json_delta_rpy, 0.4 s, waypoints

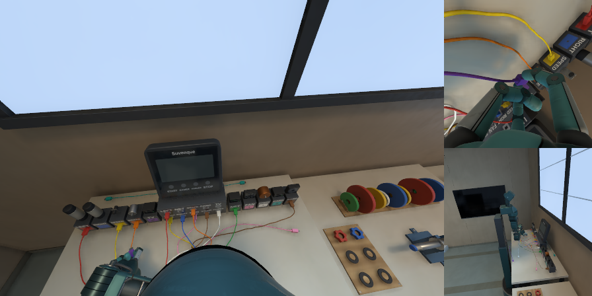R 271 334 67, 62 25 -74, 71 22 67, 25, tips 0 29 107, 14 8 150, -14 8 149. Base. Head -8 45. Camera 110 -12 805, 70 -10 -71, -14 -99 0

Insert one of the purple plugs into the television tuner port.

{"arm": {"position": {"x": 68.6, "y": -41.9, "z": -17.2}, "rotation": {"roll": -3.9, "pitch": 0.4, "yaw": -15.9}, "grip": 0.07, "thumb": {"thumb_x": 0.0, "thumb_y": -0.1, "thumb_z": -0.6}, "index": {"index_x": -19.8, "index_y": -11.9, "index_z": -13.7}, "middle": {"middle_x": 19.6, "middle_y": -11.7, "middle_z": -13.6}}, "base": {"forward": -0.1, "left": 0.0, "turn_left": 0.0}}
